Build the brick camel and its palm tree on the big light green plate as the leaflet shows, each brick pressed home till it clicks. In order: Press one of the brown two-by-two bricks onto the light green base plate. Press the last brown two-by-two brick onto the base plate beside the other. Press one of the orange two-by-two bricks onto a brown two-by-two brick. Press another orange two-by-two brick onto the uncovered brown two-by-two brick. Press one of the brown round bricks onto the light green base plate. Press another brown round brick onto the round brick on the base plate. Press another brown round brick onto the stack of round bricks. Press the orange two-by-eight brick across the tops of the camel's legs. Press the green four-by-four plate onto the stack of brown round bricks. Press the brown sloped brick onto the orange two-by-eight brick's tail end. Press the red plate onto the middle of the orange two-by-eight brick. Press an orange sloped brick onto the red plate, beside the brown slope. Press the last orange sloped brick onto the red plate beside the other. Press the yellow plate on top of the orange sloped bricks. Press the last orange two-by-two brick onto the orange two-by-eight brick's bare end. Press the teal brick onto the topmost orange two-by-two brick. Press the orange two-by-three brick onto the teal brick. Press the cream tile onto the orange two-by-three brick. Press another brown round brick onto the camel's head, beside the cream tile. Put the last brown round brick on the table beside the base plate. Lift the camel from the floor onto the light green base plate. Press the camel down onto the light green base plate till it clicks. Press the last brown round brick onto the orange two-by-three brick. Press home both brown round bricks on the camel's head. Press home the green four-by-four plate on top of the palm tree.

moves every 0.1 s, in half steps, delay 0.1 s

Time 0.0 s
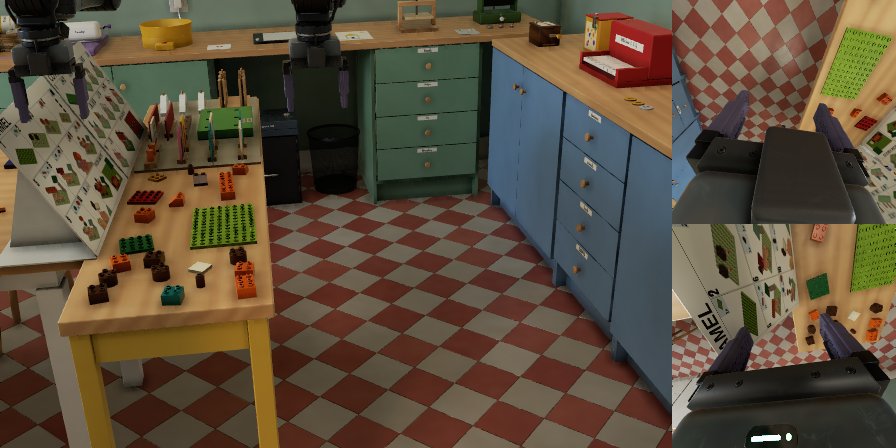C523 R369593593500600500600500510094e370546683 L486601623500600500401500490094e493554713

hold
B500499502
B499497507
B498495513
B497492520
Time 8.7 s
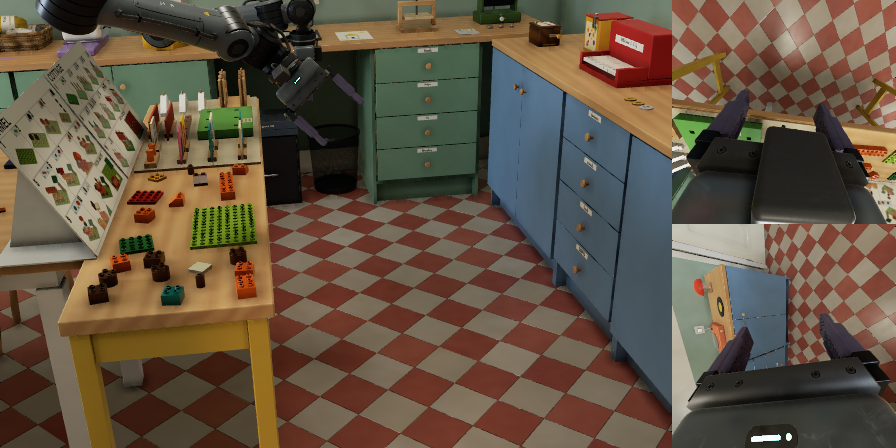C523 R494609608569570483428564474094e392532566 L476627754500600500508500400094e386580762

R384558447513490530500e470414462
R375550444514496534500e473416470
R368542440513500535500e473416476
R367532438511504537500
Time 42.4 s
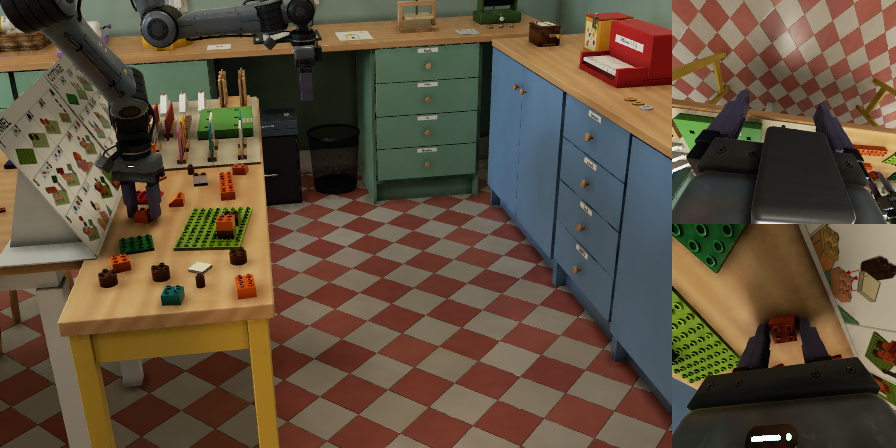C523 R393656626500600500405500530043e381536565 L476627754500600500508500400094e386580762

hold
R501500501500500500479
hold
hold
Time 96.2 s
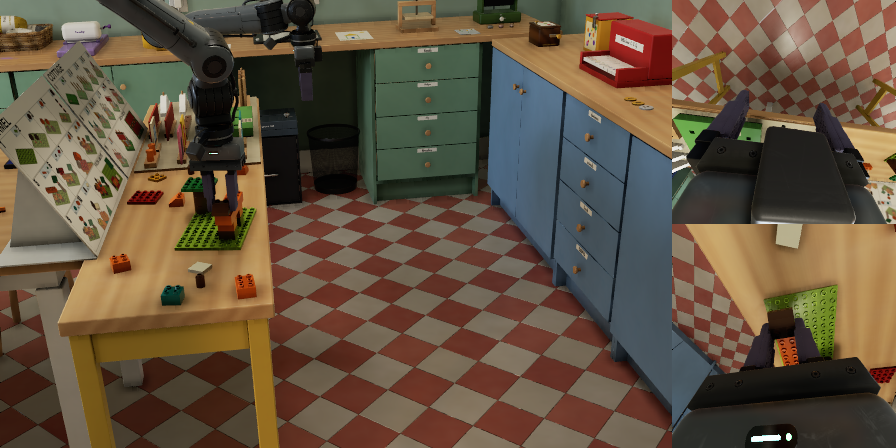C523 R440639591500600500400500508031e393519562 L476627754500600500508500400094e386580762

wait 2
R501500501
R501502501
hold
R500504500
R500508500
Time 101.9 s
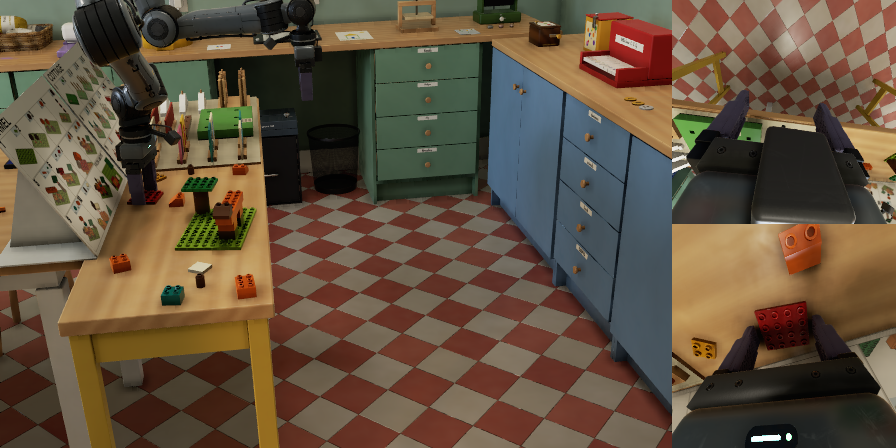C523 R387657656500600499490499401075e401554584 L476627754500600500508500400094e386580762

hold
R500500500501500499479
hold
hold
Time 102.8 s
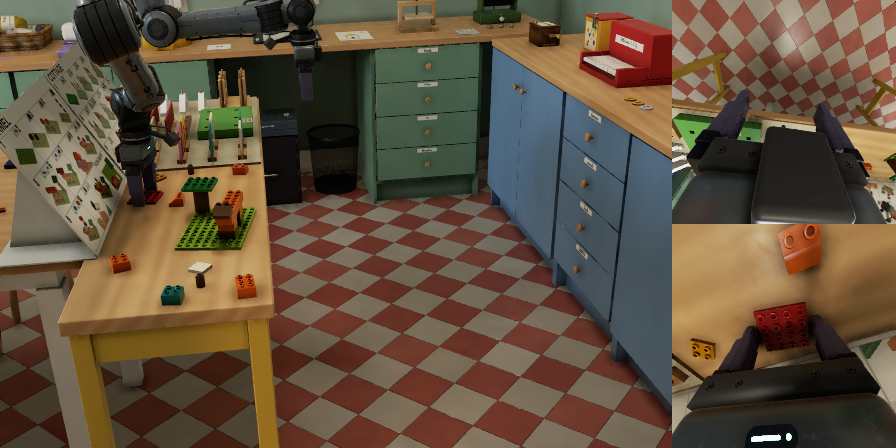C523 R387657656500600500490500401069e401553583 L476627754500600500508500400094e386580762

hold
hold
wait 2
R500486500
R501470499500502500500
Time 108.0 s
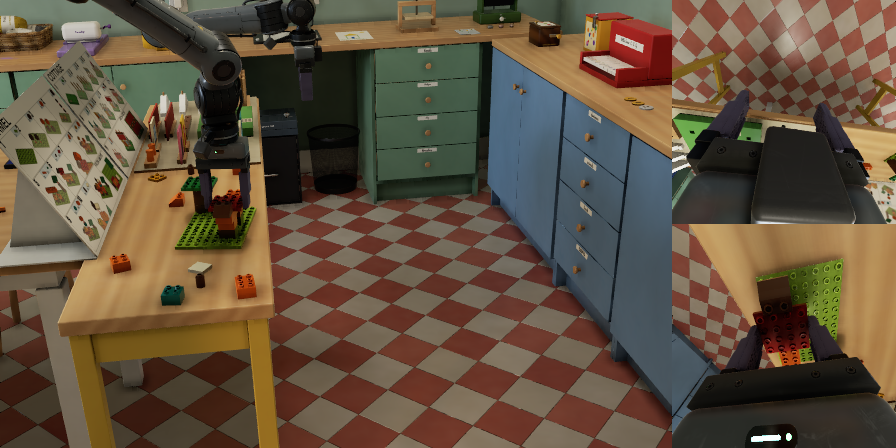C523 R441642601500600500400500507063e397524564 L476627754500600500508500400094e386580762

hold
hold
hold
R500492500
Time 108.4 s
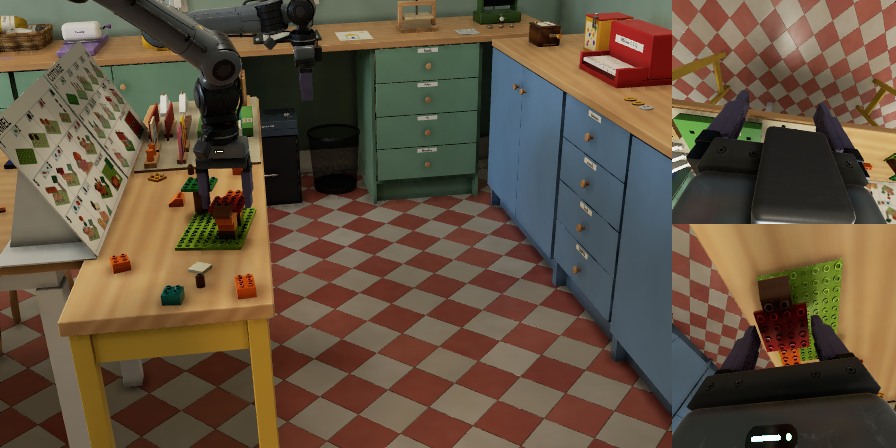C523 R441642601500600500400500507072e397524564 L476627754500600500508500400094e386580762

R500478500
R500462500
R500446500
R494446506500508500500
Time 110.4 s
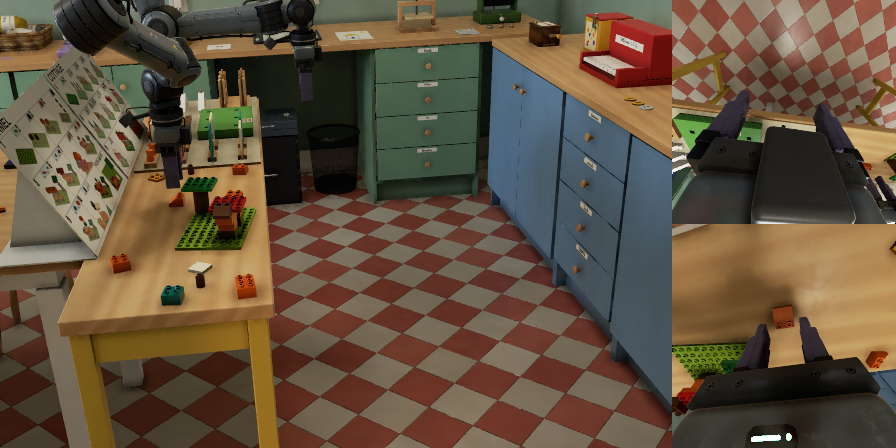C523 R407648646500600499494501600043e397547576 L476627754500600500508500400094e386580762

R501510499
hold
hold
R500506500500502500500
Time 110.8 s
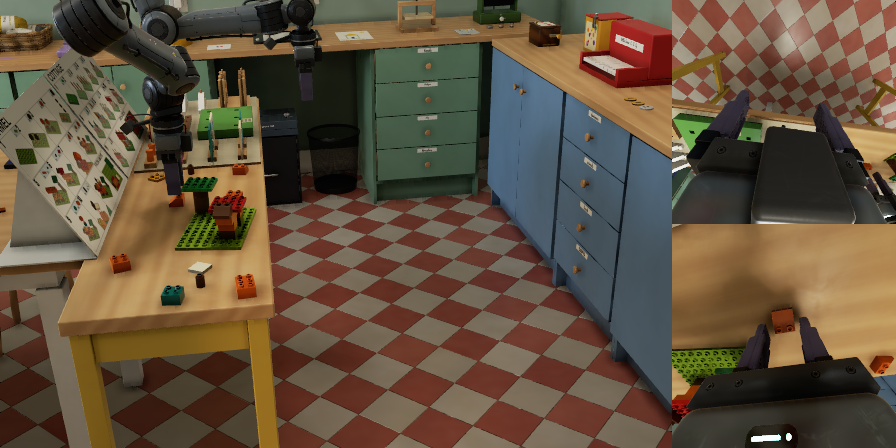C523 R407649646500600500494500600043e397547576 L476627754500600500508500400094e386580762

R500512500
R500522500500502500500
R500528500
R500524500
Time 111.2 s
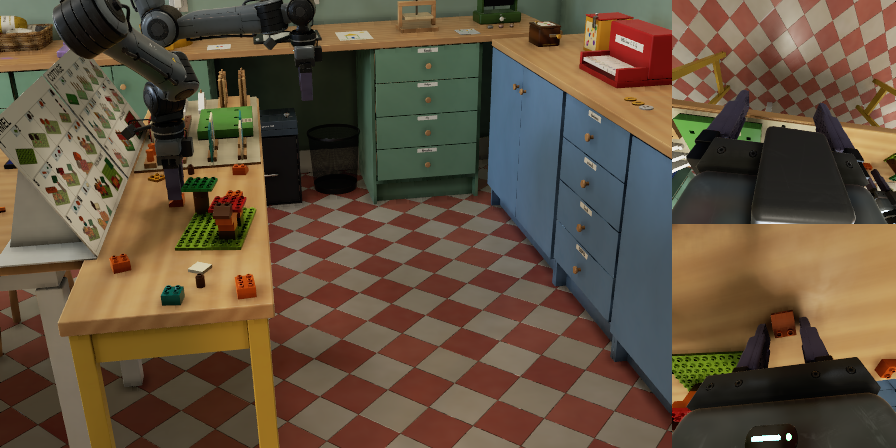C523 R407654646500600499495501600043e396549577 L476627754500600500508500400094e386580762

R501516501
hold
R500502500500502500500
R499500499500502500479
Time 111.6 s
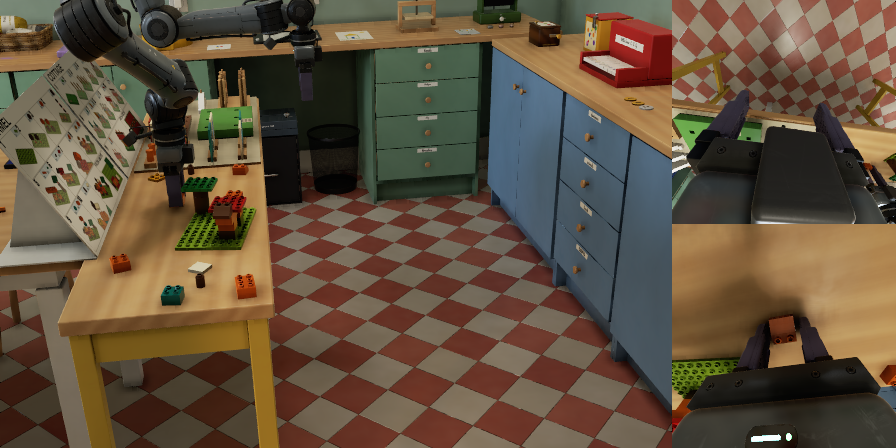C523 R407656646500600500496500600043e396550578 L476627754500600500508500400094e386580762

hold
hold
hold
hold
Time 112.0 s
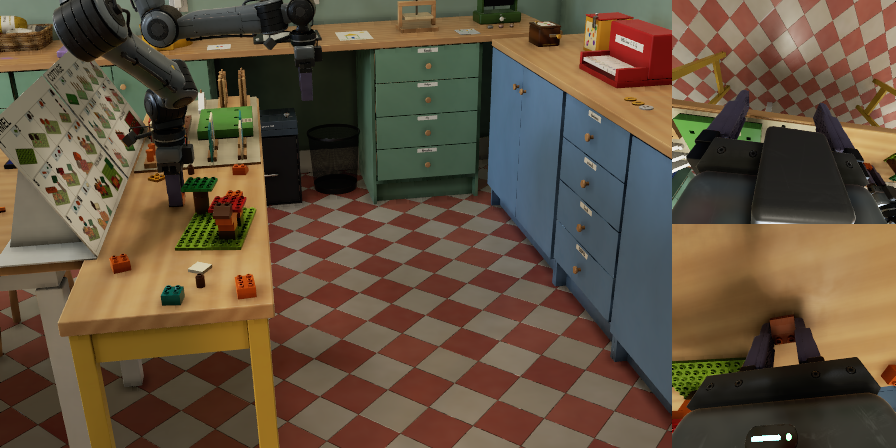C523 R407656646500600500496500600031e396550578 L476627754500600500508500400094e386580762

hold
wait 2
R500484500e507490496
R501462499500498500500
R506436494500496500500
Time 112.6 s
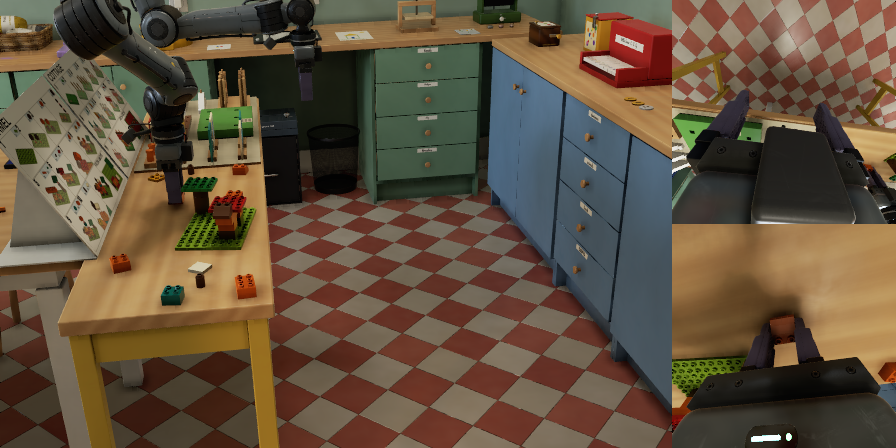C523 R407652646500600500495500600031e397548577 L476627754500600500508500400094e386580762

R507414490501492501500
R515404479500482500500
R525406466499470501500
R538422445499454501500
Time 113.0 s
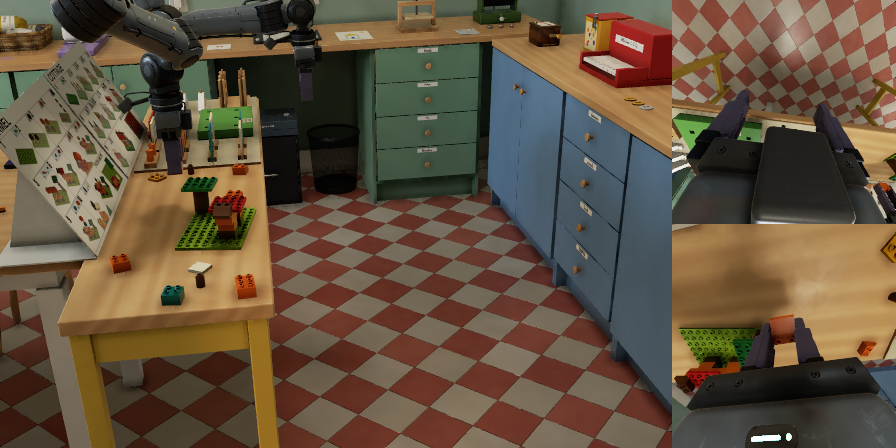C523 R409634643500600500485500599031e398541573 L476627754500600500508500400094e386580762

R549444428499440501500
R555472419500432500500
R559494415500428500500
R560508416500428500500
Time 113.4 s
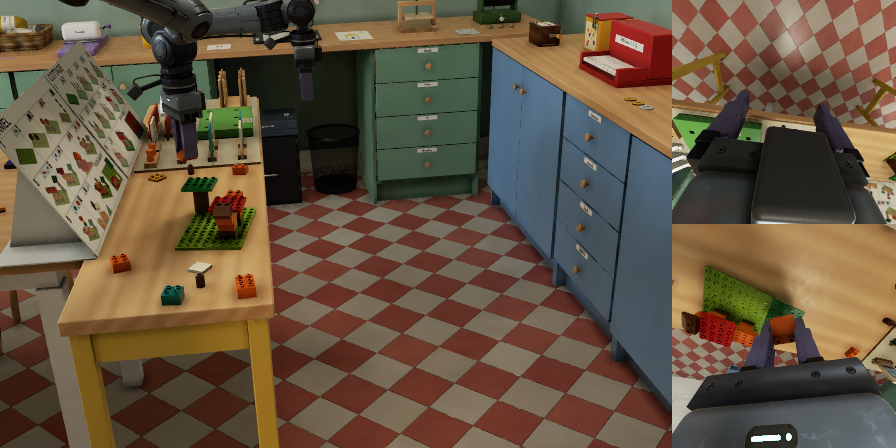C523 R420624626500600500441500581031e396526565 L476627754500600500508500400094e386580762

R560516416500428500500
R559522415501428499500
R556528418501430499500
R549532430499438499500
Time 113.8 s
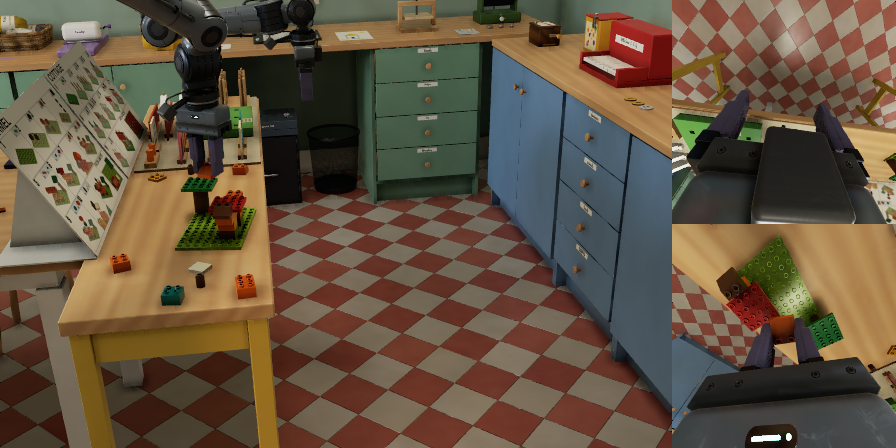C523 R434628608499600500408499538031e393518561 L476627754500600500508500400094e386580762

R538534447499452499500
R522532469500472500500
R508528486500488500500
R501516496
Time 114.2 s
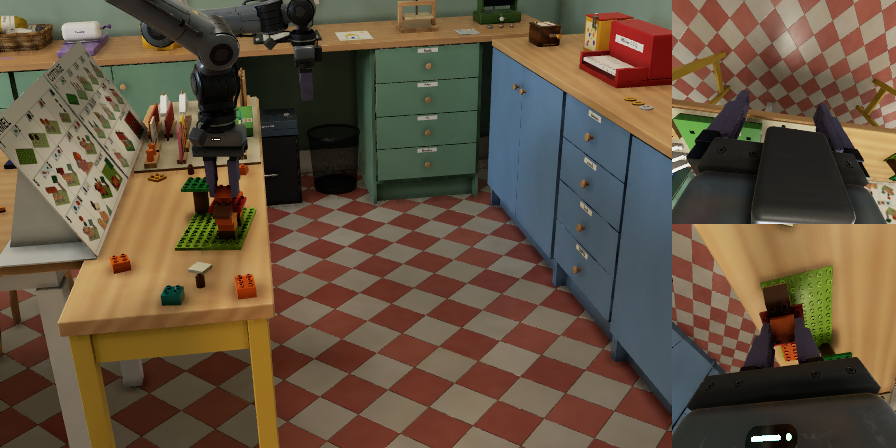C523 R441636597499600500400499508031e394521562 L476627754500600500508500400094e386580762

hold
hold
hold
R500500500500498500500
hold
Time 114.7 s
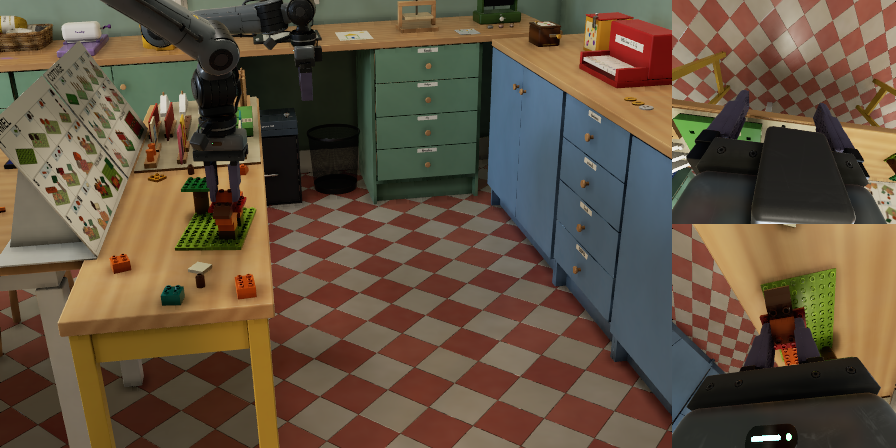C523 R441637597500600500400500508031e394521563 L476627754500600500508500400094e386580762

hold
hold
R500500497500498500500
R500502497
R499504499
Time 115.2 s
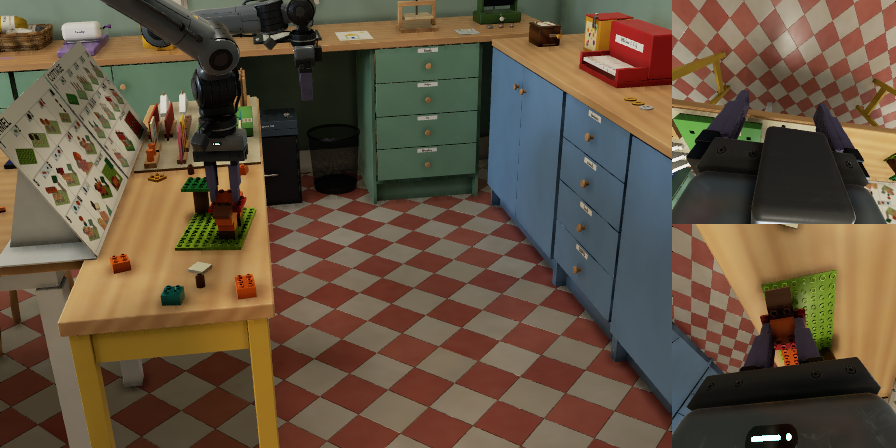C523 R441637597500600500400500506031e394521562 L476627754500600500508500400094e386580762

R499506501
R500508500
R500514500
R500520500
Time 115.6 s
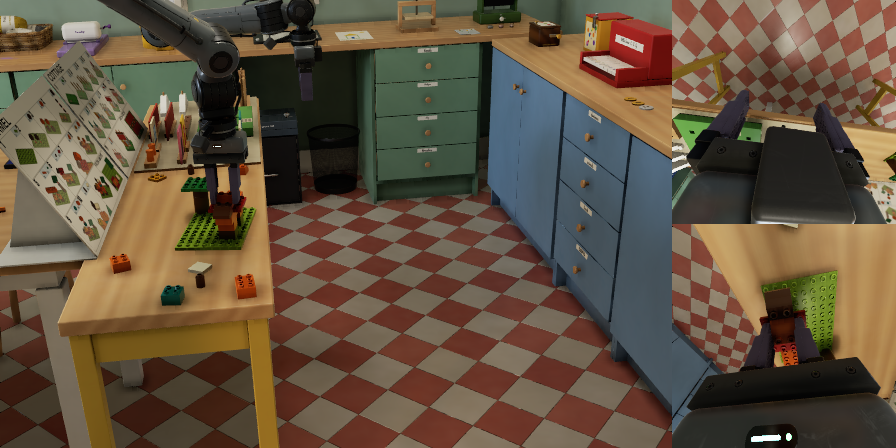C523 R441638597500600500400500506031e395522563 L476627754500600500508500400094e386580762

R500520500
R500520500e506506503
R500512500e507500501
R500504500
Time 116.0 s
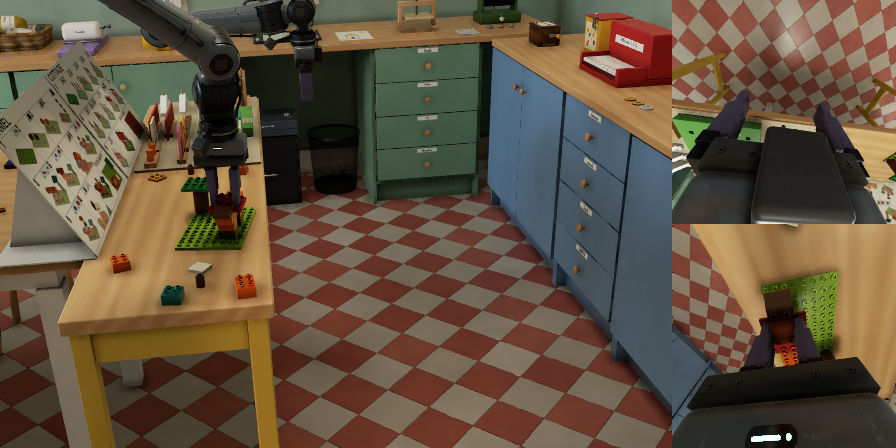C523 R441639597499600500400499506031e395521563 L476627754500600500508500400094e386580762

R500502500
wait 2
R500502500500500500510
R500502500500500500509
hold
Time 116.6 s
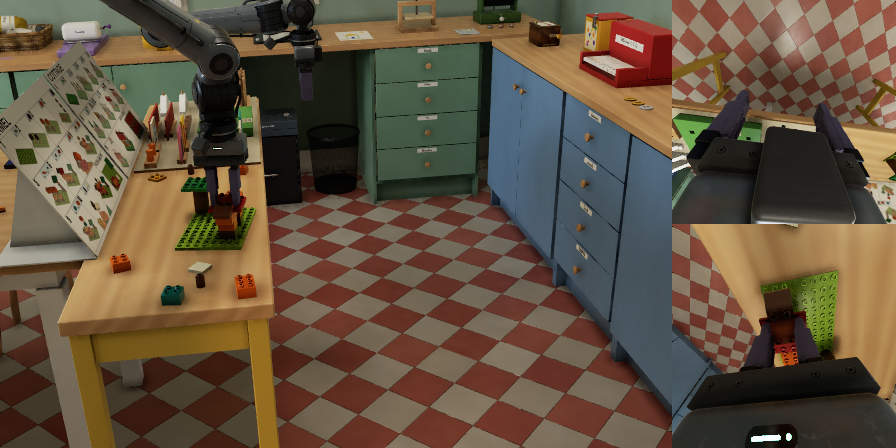C523 R441639597499600500400499506031e395521563 L476627754500600500508500400094e386580762

hold
hold
hold
R500494500
R500482500
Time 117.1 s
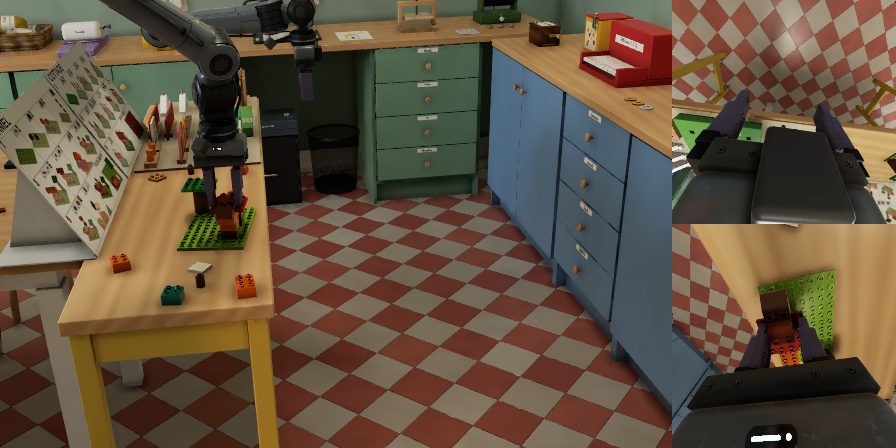C523 R441639597500600500400500506040e395521563 L476627754500600500508500400094e386580762

R500476511
R500478531
R499486558500502500500
R496494586
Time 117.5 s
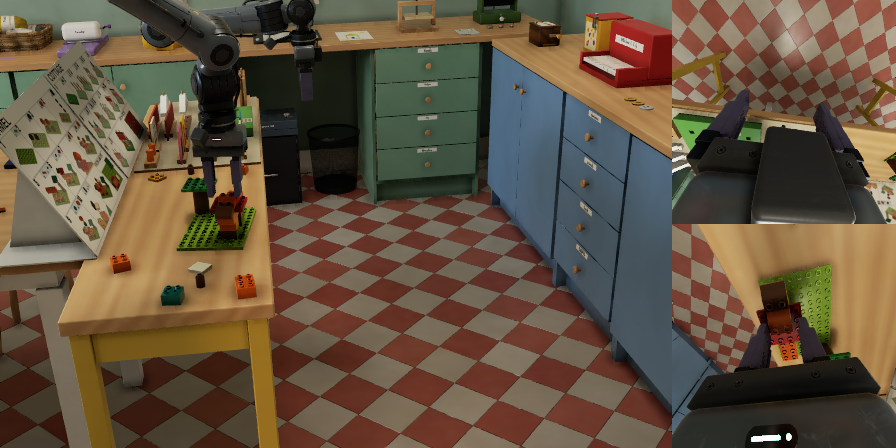C523 R441635600500600500400500506040e395520562 L476627754500600500508500400094e386580762

R495500602500502500503
R496504603
R496506603500502500500
R496506603500504500500
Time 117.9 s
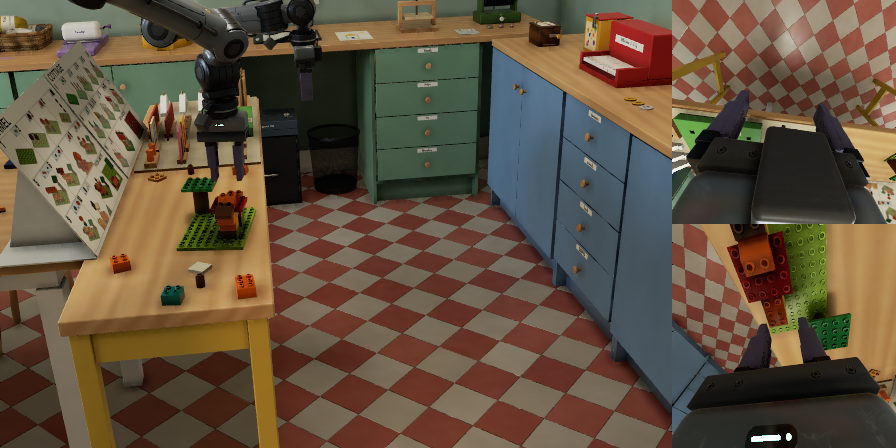C523 R440634621500600500400500508043e402529568 L476627754500600500508500400094e386580762

R496508603
R495508602500502500500e551550562
R495510602
R498512602500502500500
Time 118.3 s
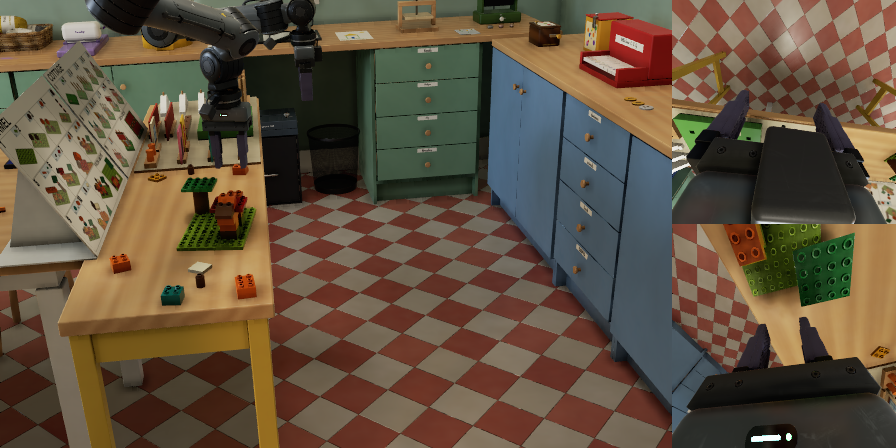C523 R439636644500600500401500510043e412541580 L476627754500600500508500400094e386580762

R495514602e556532580
R495514602500502500500e564516586
R498514602500504500500e557516590
R495518602e550514595
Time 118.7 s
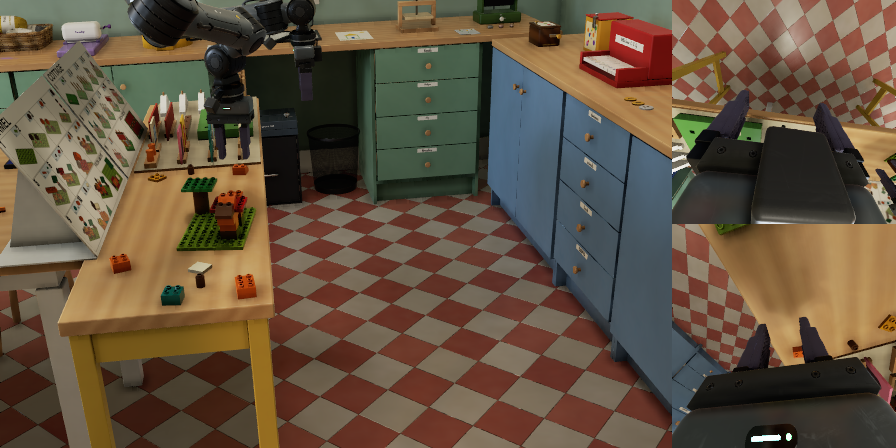C523 R438639667500600500401500512043e425548598 L476627754500600500508500400094e386580762

R493526595500502500500e540512593
R496534586e523520588
R497536565
R496532535
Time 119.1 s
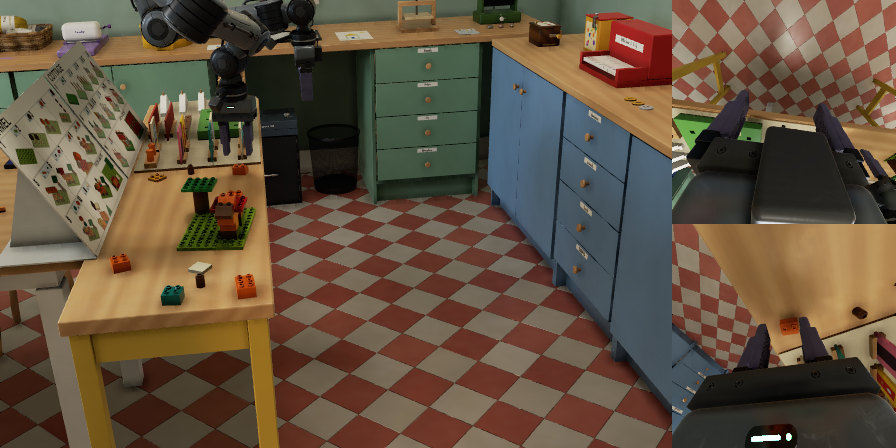C523 R437645688500600500401500514043e433552618 L476627754500600500508500400094e386580762

R499522510
R501510501500502500500
hold
hold
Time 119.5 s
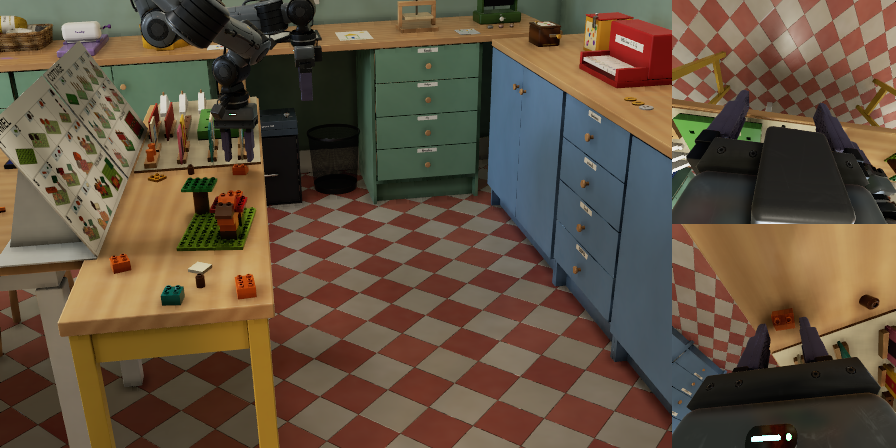C523 R437650693500600500401500514043e433555624 L476627754500600500508500400094e386580762

hold
R500504500
R500512500
R499522501500502500500
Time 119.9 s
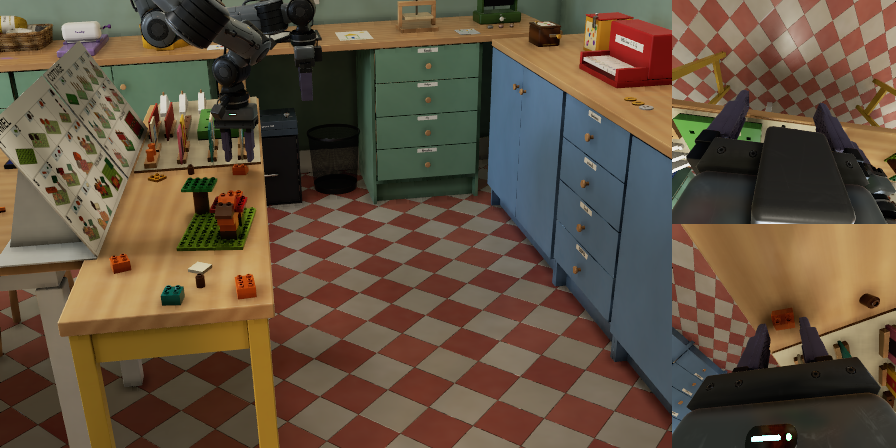C523 R437650693500600500401500514043e433555624 L476627754500600500508500400094e386580762

R499528501
R500524500
R501516501
hold
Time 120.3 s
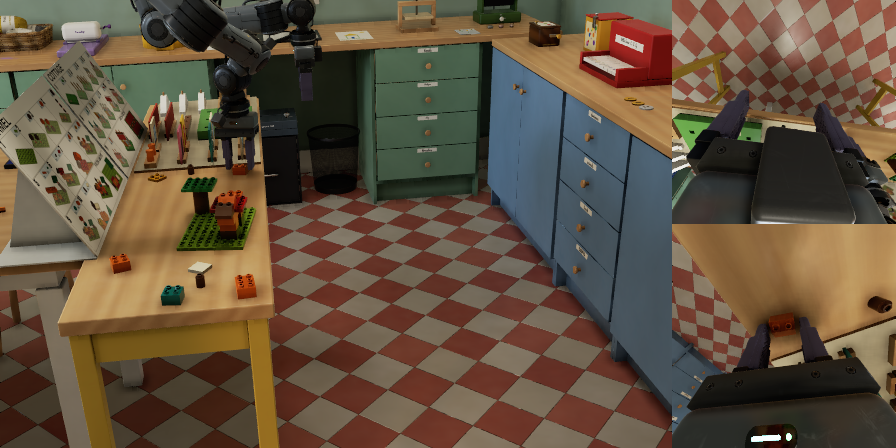C523 R437655693499600500401500515043e431557625 L476627754500600500508500400094e386580762

R500502500
R500500500500500500479
hold
R500500500
hold
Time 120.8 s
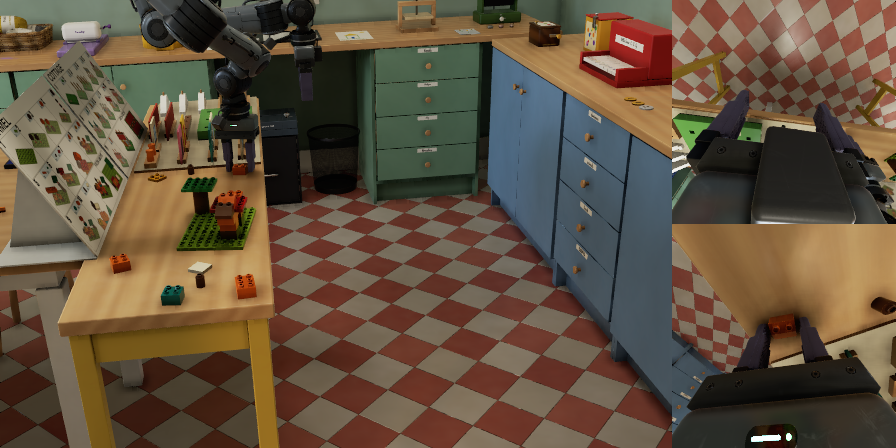C523 R437656694500600500401500515043e431557625 L476627754500600500508500400094e386580762

hold
hold
hold
hold
R500488494
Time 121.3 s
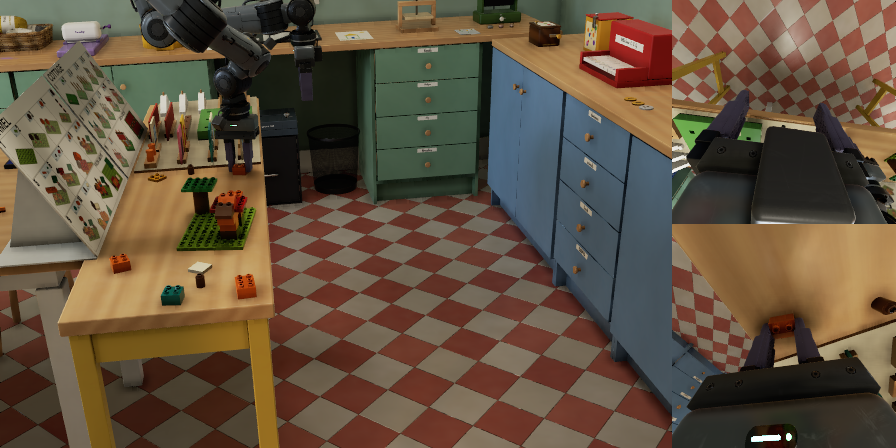C523 R437656693500600500401500515031e431557625 L476627754500600500508500400094e386580762

R501476484
R504468459
R505464429500498500500
R505462409
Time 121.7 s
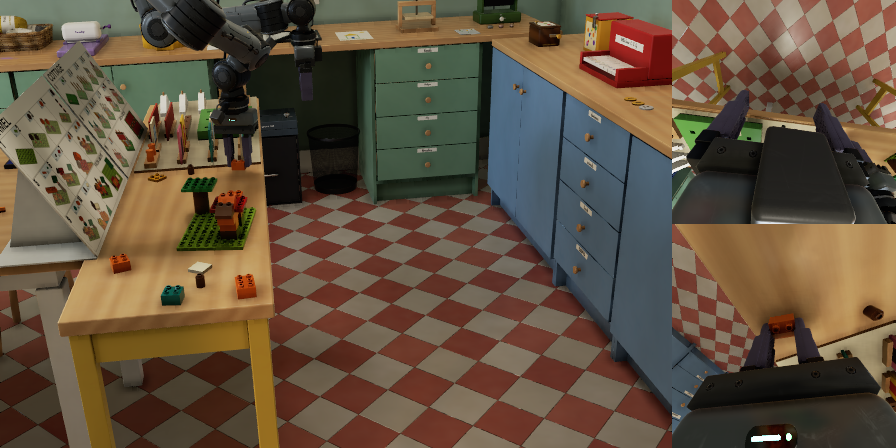C523 R437649685500600500401500515031e431553615 L476627754500600500508500400094e386580762

R504464402500498500500e487458408
R505468401e483452410
R507470400500498500500
R505472398
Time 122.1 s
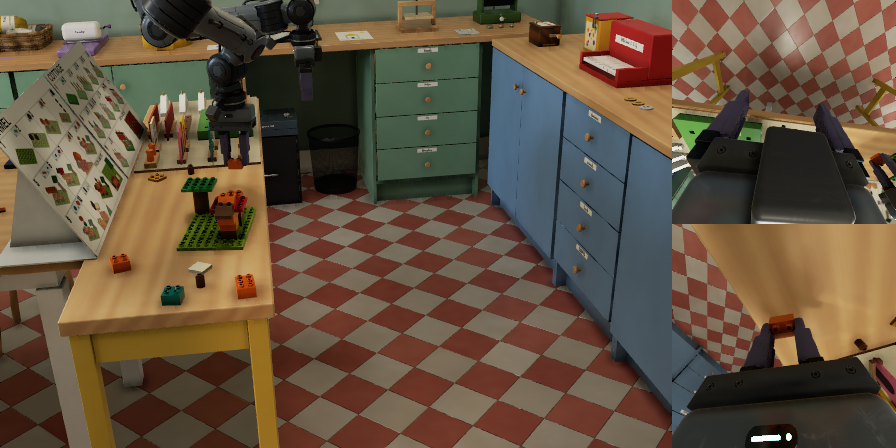C523 R439642662500600500401500513031e426543595 L476627754500600500508500400094e386580762

R505472398500498500500
R507472400500496500500
R507474400
R505476398
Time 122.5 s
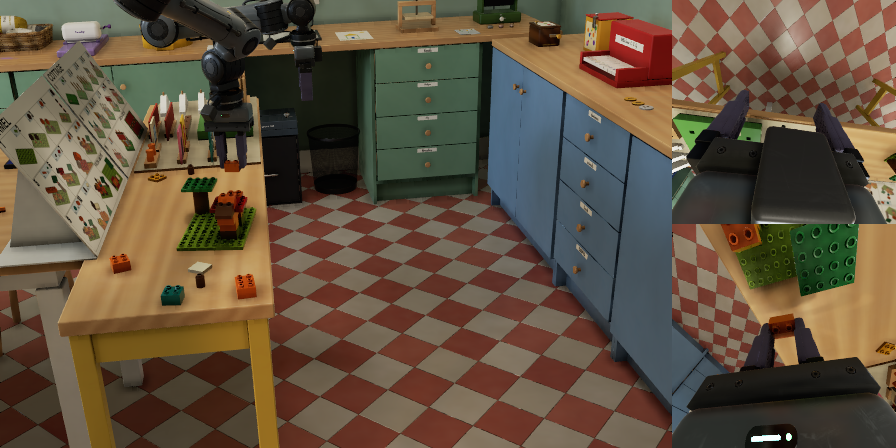C523 R440636642500600500401500511031e419535581 L476627754500600500508500400094e386580762

R504480397500498500500
R504484397
R505488398499498501500
R507500411
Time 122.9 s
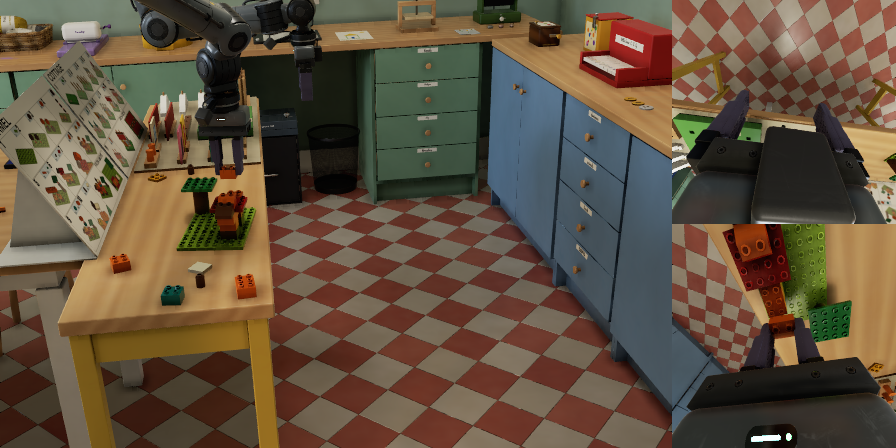C523 R441632619500600500401500510031e407524568 L476627754500600500508500400094e386580762

R505514429500498500500
R503526460
R499528484
R500518497
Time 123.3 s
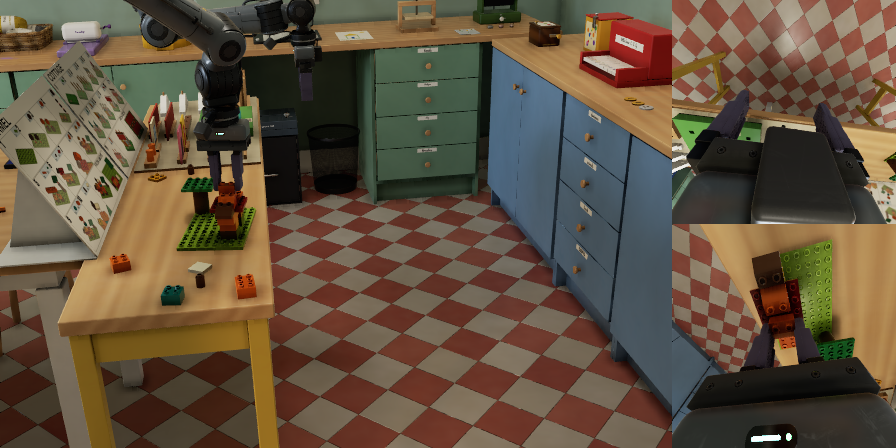C523 R441636606500600500400500509031e401520564 L476627754500600500508500400094e386580762

hold
R500500500
hold
hold
hold
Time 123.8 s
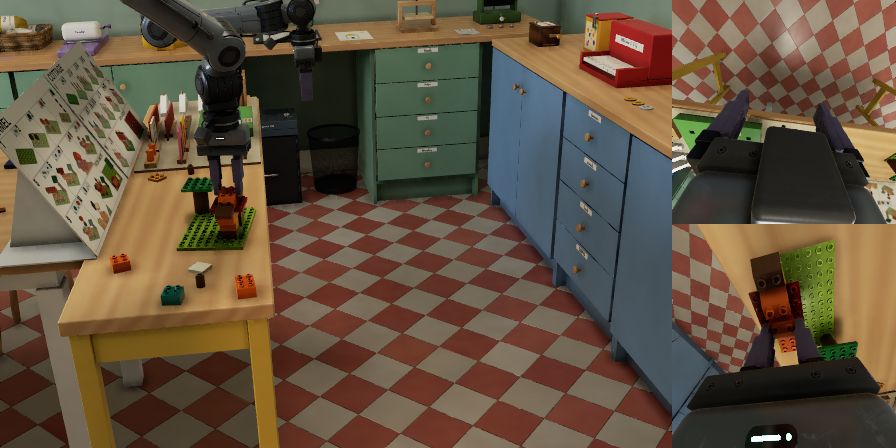C523 R441637606500600500400500509031e401521565 L476627754500600500508500400094e386580762

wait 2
R503500497500498500500e506494500
R503500494500494500500
R504500496
R500502497
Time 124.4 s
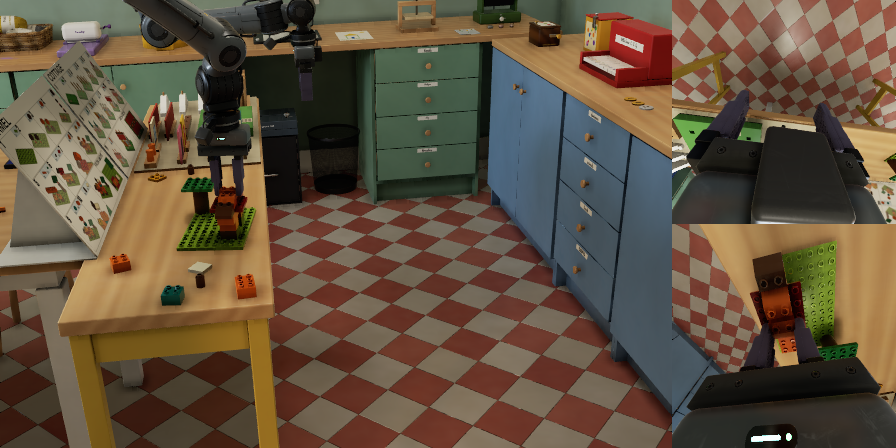C523 R442637605500600500400500507031e402520565 L476627754500600500508500400094e386580762

R500506500
R500508500
R500512500
R500520500
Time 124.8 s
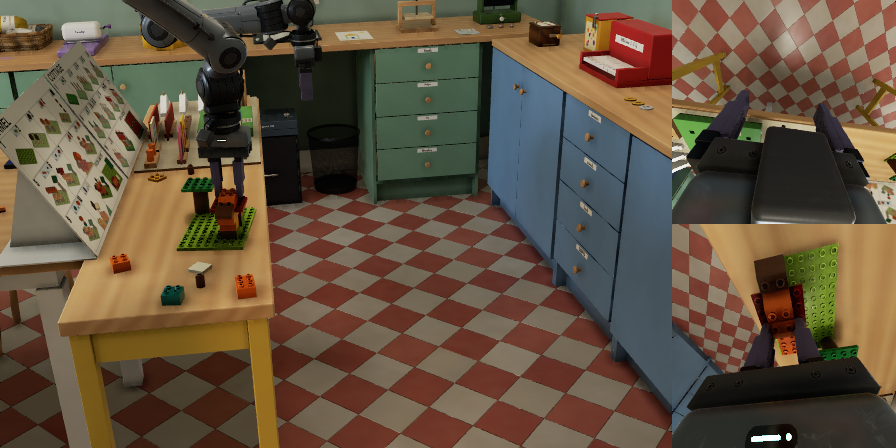C523 R442638605500600500400500506031e402520565 L476627754500600500508500400094e386580762

R500522500
R500520500
R500512500
R500504500
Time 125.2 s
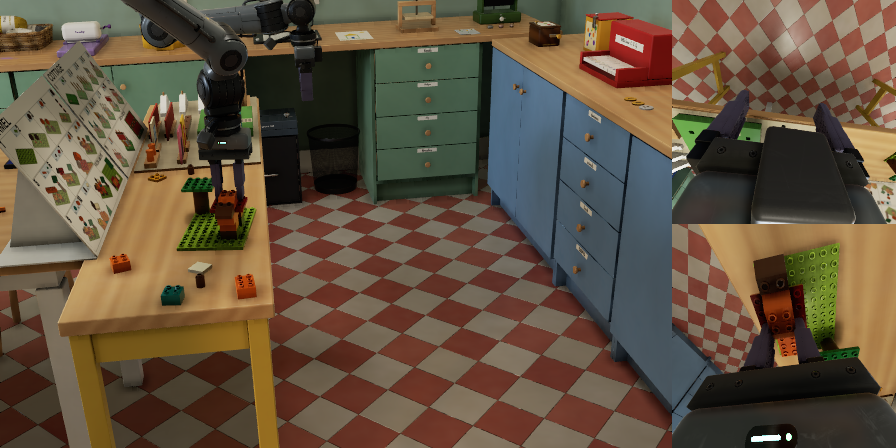C523 R442639605500600500400500506031e402521565 L476627754500600500508500400094e386580762

R500502500
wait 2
R500502500500500500510
R500502500500500500509
hold
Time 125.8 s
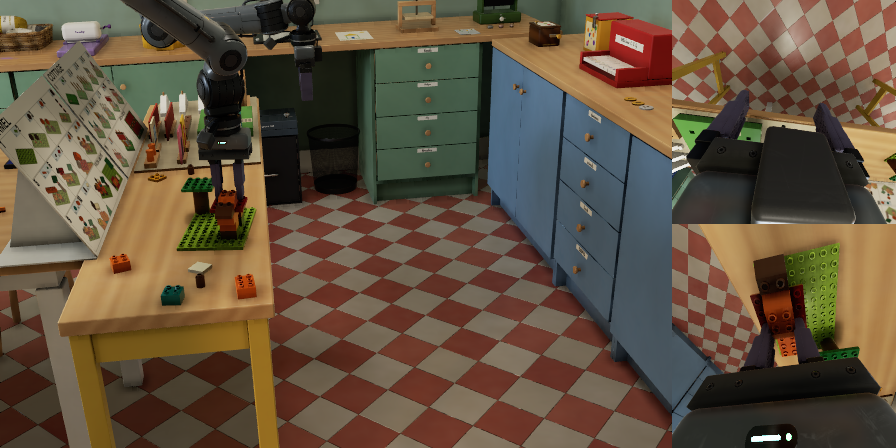C523 R442639605500600500400500506031e402521565 L476627754500600500508500400094e386580762

hold
hold
hold
R500492500
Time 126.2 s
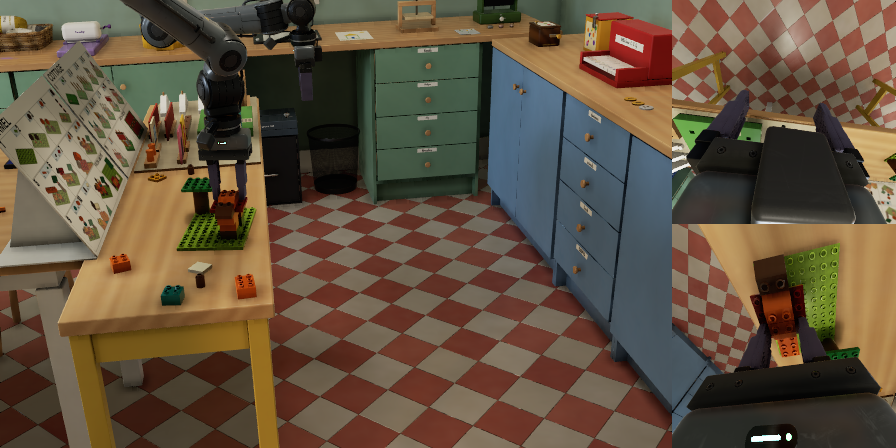C523 R442639605500600500400500506040e402521565 L476627754500600500508500400094e386580762

R500478500
R496466507500502500500
R489460520500504500500
R473468541500508500500
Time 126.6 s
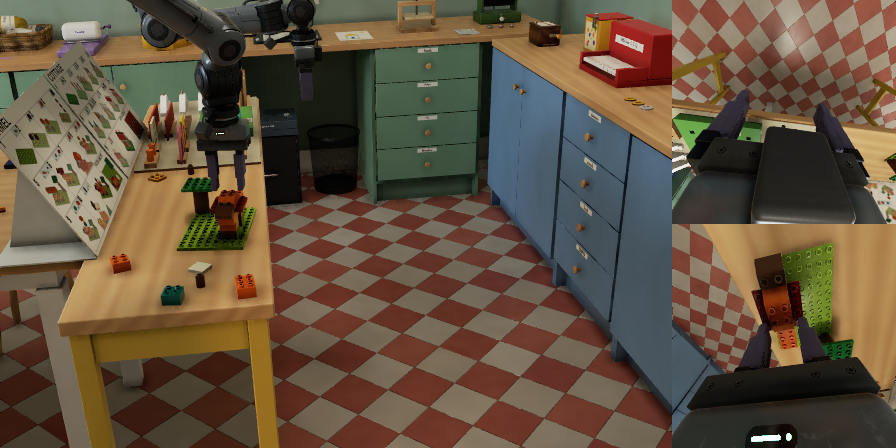C523 R441633606500600500400500507040e401519564 L476627754500600500508500400094e386580762

R456482567500512500500
R444496582500514500503
R441506588500516500500
R442512589500516500500
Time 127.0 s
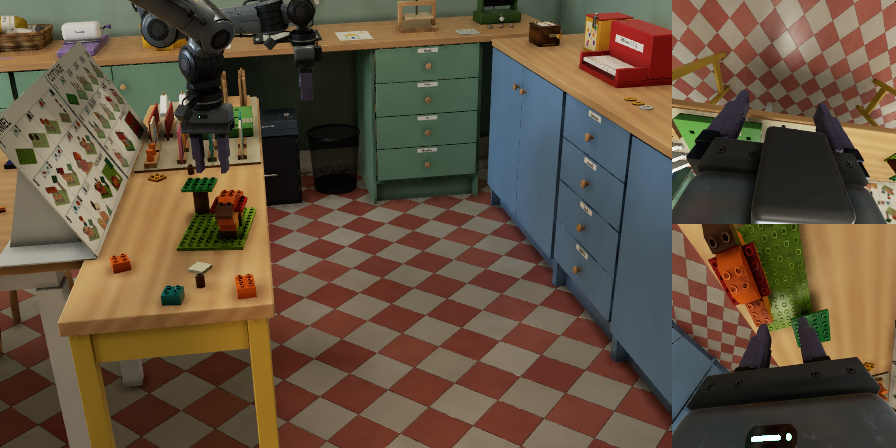C523 R429630624500600500402500518041e403522566 L476627754500600500508500400094e386580762

R441516591501516501500e537546534
R440518589501516501500
R442518589500516500500
R441520588500516500500
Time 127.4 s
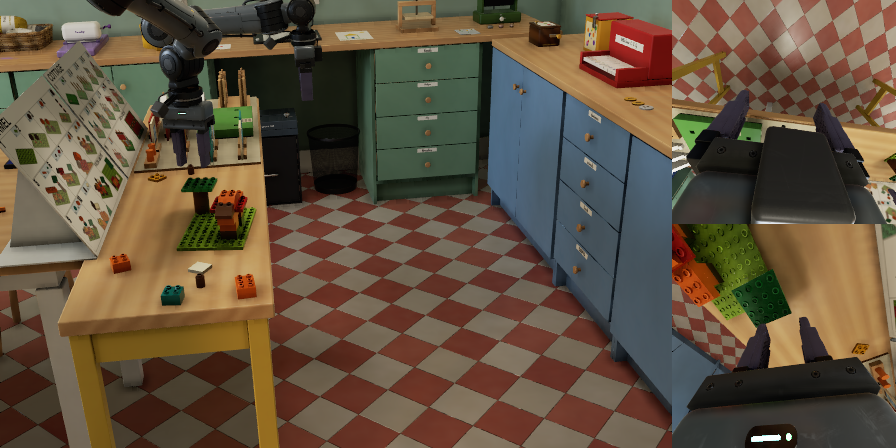C523 R418634641500600500404500529043e409531572 L476627754500600500508500400094e386580762

R441522588500516500500
R441522588500516500500
R441524588500516500500e524572586
R442524587500516500500
